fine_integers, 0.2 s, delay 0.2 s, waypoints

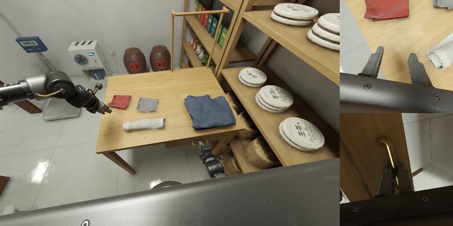R 402 -256 714, 84 0 -54, -54 -1 -84, 8. L 604 284 942, 40 -7 -92, -60 -77 -20, 46. Base. Head -9 54. Camera 125 -11 1504, 57 -9 -81, -15 -99 0
40240,-25588,71392,-16268,16123,-8895,771,60355,28440,94236,-28227,10307,-6207,4575,0,0,0,-1489,9490

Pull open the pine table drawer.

36704,-25564,71392,-16278,16297,-8716,0,60202,28488,94345,-28218,10305,-6233,4575,-21,0,-4,-1507,9486
